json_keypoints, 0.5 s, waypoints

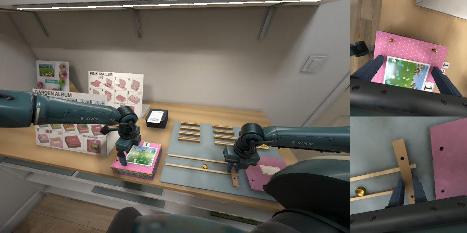R 275 -354 27, -1 0 -100, -48 -88 0, 19. L 487 50 62, 9 14 -99, 87 -50 1, 108. Base. Camera 111 -30 512, 75 -27 -61, -34 -94 0
{"right": {"points": [275.3, -353.6, 147.2, 283.9, -336.5, 27.1, 265.3, -370.8, 27.3]}, "left": {"points": [476.5, 32.8, 180.5, 542.3, 17.5, 62.5, 431.4, 81.5, 61.8]}, "base": [0.0, 0.0, 0.000]}

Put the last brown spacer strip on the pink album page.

{"right": {"points": [307.6, -291.7, 176.5, 311.4, -284.0, 56.4, 301.7, -301.5, 56.6]}, "left": {"points": [456.9, 80.3, 230.4, 523.0, 65.4, 112.5, 412.0, 129.2, 111.7]}, "base": [-0.3, -0.4, 0.000]}
